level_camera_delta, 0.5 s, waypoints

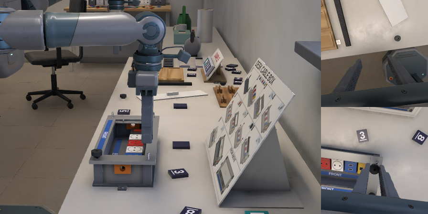R -30 405 1137, -1 100 1, -3 1 -100, 24. L -177 354 2054, 0 100 0, -2 0 -100, 70. Base. Camera 533, 0 28 96, 100 0 0

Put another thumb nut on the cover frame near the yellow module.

R503521493499500499477 L500500500 B500500500
